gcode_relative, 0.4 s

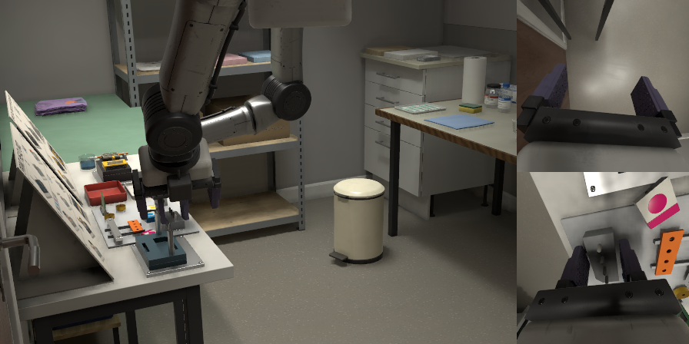R 317 -157 33, -8 16 -98, 90 43 0, 45. L 182 394 274, 12 -54 -83, -96 -29 5, 94. Base. Camera -18 1306 601, 8 -95 -30, -100 -7 -4

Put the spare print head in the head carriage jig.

T1 G91 G1 X-0.1 Y-0.1 Z0.0 A0.0 B0.0 C0.0 S0.8
